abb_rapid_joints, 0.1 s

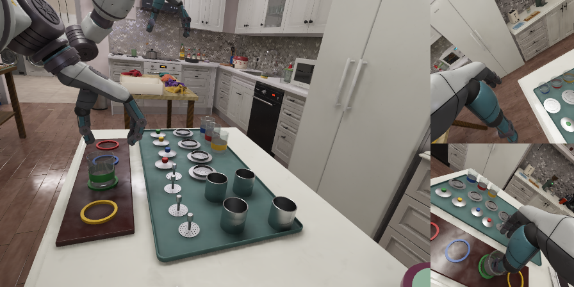R joints 133 69 -107 137 56 -72 76, 596 -242 130, 1 0 -100, 100 -4 1, 70, tips 21 13 153, 30 103 155, 5 103 155. L joints 106 31 -38 94 49 -109 36, 817 188 385, 0 0 -100, -100 0 0, 119, tips 22 14 152, 30 -130 154, 6 -130 154. Torso joints 429. Camera 607 -798 353, 39 83 -39, 92 -38 11
T_ROB_R: MoveAbsJ [132.9,69.5,-106.6,136.5,55.8,-72.4,75.8], vmax, fine, tool0;
T_ROB_R: g_MoveTo 69.6;
T_ROB_R: Set_thumb [21.2,13.0,153.4];
T_ROB_R: Set_index [30.2,102.9,154.6];
T_ROB_R: Set_middle [5.5,103.0,154.8];
T_ROB_L: MoveAbsJ [106.3,31.3,-37.9,94.4,49.0,-109.2,36.5], vmax, fine, tool0;
T_ROB_L: g_MoveTo 119.0;
T_ROB_L: Set_thumb [21.5,13.6,151.9];
T_ROB_L: Set_index [29.9,-129.6,153.6];
T_ROB_L: Set_middle [5.8,-130.1,154.5];
Set_torso [429.1];

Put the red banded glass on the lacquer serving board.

T_ROB_R: MoveAbsJ [132.6,62.5,-106.3,130.1,56.8,-71.6,76.7], vmax, fine, tool0;
T_ROB_R: g_MoveTo 68.9;
T_ROB_R: Set_thumb [21.1,13.6,153.4];
T_ROB_R: Set_index [30.2,102.5,154.6];
T_ROB_R: Set_middle [5.4,102.6,154.8];
T_ROB_L: MoveAbsJ [106.1,31.4,-37.9,94.5,49.0,-109.1,36.5], vmax, fine, tool0;
Set_torso [430.1];
